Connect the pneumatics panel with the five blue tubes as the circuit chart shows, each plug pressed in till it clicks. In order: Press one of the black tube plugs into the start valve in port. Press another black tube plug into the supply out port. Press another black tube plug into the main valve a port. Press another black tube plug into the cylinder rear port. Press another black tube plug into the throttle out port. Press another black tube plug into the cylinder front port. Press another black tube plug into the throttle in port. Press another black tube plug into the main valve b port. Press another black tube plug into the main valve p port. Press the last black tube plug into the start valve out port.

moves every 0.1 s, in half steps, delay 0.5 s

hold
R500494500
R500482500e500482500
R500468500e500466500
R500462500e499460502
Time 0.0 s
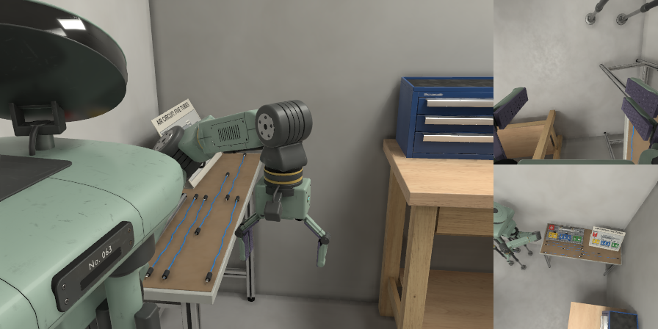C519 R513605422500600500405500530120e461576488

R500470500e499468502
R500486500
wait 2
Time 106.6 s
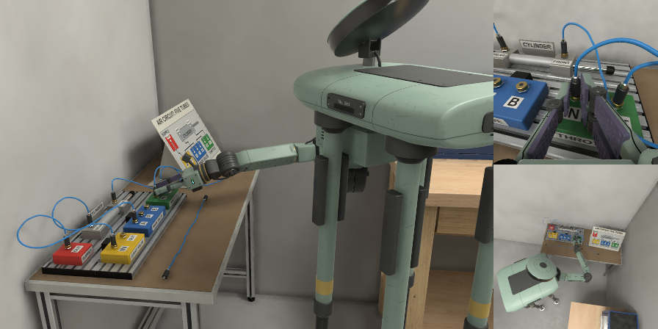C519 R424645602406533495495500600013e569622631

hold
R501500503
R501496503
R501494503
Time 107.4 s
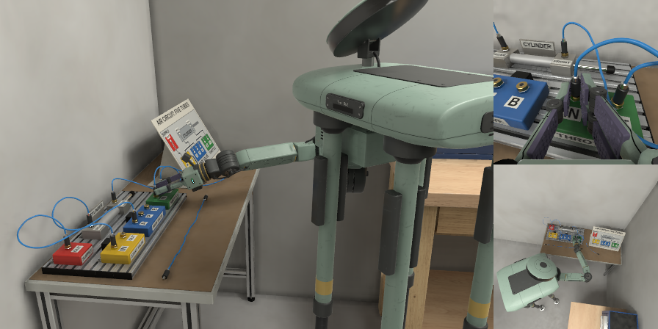C519 R424644602406534494494501600013e569621631

hold
hold
R500500500500500500500
hold
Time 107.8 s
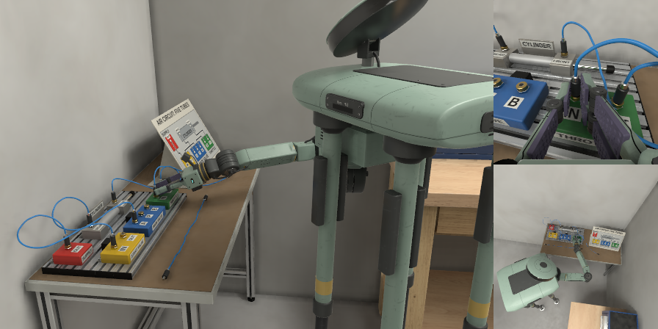C519 R424644602406535495495501600013e569621631

hold
R503500499
R518492501
R535482504501500498500
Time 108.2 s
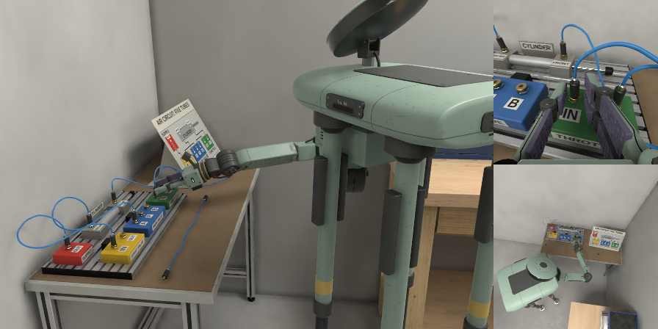C519 R425644603406534495495500600028e569621631

R545472510504498493500e538422501
R547470515507494488508e539374497
R544474520508490482500e527346485
R540478523510488478500e515330469
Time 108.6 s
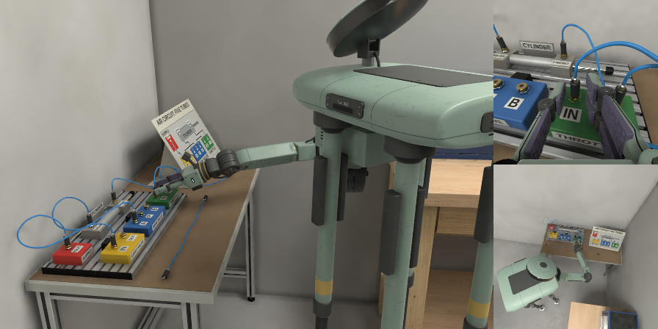C519 R425644603406534495495500600028e569621631

R534482526511488476500e500338459
R526484526511492481500e497390464
R522486526510494483500e510470487
R525490525509492480500e520524505
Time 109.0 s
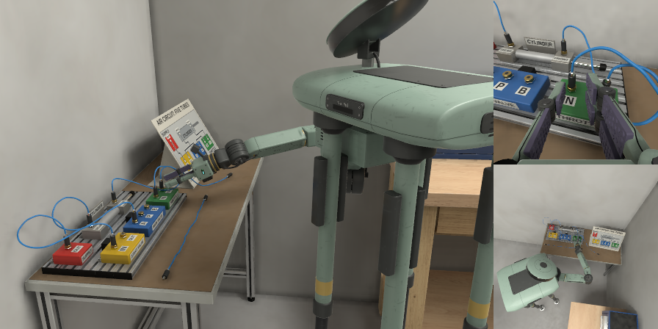C519 R435638605409540494492497600030e577606631

R530490533510488478500e517536510
R536488541513486473500
R538488547514486471500
R538490551515484469500
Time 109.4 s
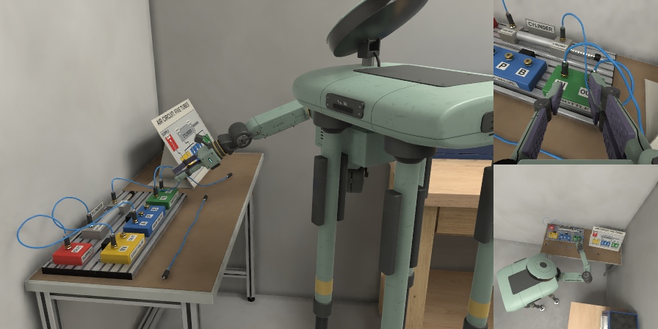C519 R441634611416554492484490598036e579576624

R533494551515486469500
R532494553517486470500e476494502
R532494553517486470500e473506508
R533496555516486468500
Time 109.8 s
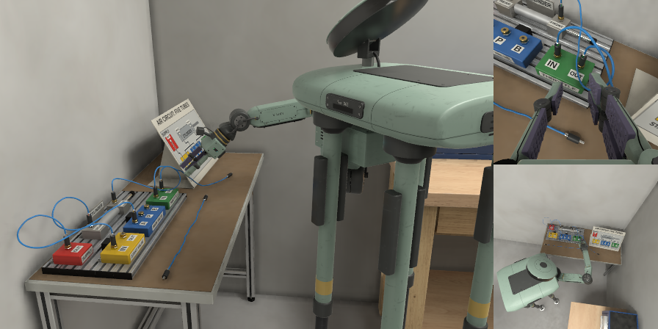C519 R449631619428569490473486595036e583581625

R530498556518486469500e462490502
R529498558518486469500e463502504
R528500560517488470500e461500503
R527502561517488470500e457500503
